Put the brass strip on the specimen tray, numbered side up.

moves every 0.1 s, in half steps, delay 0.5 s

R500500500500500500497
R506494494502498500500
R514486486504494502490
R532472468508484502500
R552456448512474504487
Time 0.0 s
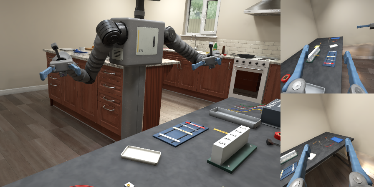C516 R422545465530507405405514472124e417573603 L588536543454507411417532546124e613544684

R574442432516464506500
R590434422518458506492
R604434420520456506500
R614438420520454504491
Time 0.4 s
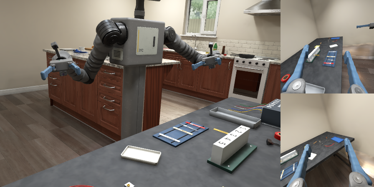C516 R424543463532509406406514469114e413573600 L588536543454507411417532545124e613544684

R624448424518456502500
R630456430516456500492
R636468440516460498500
R642478448514462496491
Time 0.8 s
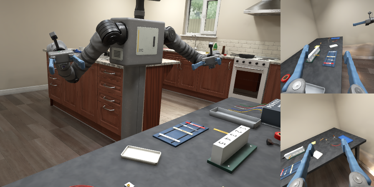C516 R437533452551518416414515451098e391566576 L588536543454507411417532546124e613544684

R646492460514466494500
R648504468512470492492
R650518480514474490500
R650528492516478490492
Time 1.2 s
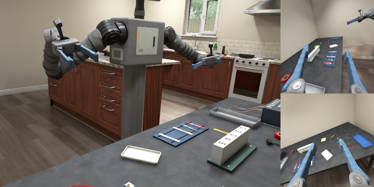C516 R457526440570526434429521433081e381555546 L588536543454507411417532545124e613544684

R648540504518482490500
R646548514518484492491
R642556522520488494500
R638560530522488498492
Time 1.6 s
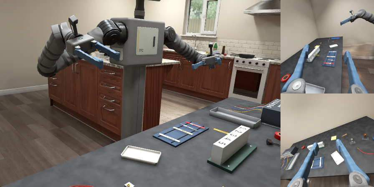C516 R481525435582528450443529423063e383548525 L588536543454507411417532545124e613544684

R634566540524490502500
R630570546526490506492
R628574552528490512500
R624576554530490518500
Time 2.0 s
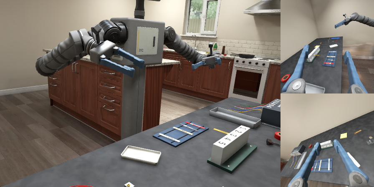C516 R505532436587530461451539422046e389544511 L588536543454507411417532545124e613544684

R624576558528490524500
R622576562528490530500
R622576564524490536500
R620574562520490542500
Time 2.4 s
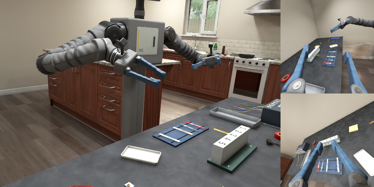C516 R526543443588537470454549426030e397539499 L588536543454507411417532545124e613544684

R614570556512492548500
R608566548506492550500
R600562536498494552500
R592560526492496552500
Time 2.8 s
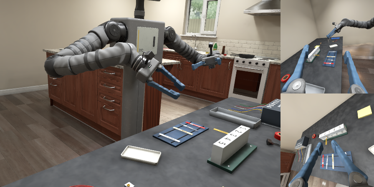C516 R545556452582554482450553431030e414542487 L588536543454507411417532545124e613544684

R586558516484500550500
R580558508476502544500e646446478
R570556498470504538500e624442484
R558554488466506528500e602444490
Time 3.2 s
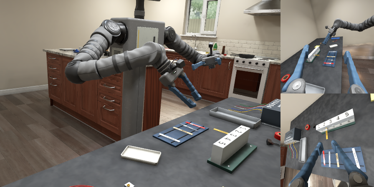C516 R563567460565575488441541431030e441543478 L588536543454507411417532545124e613544684

R542546484470506520500e576460496
R528538484478504512500e550474500
R516524488486502506500e528486500
hold
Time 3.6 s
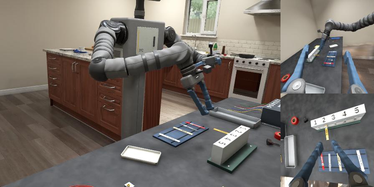C516 R576577462545587480433517428030e465536474 L588536543454507411417532545124e613544684

hold
hold
R500502500
R504508498
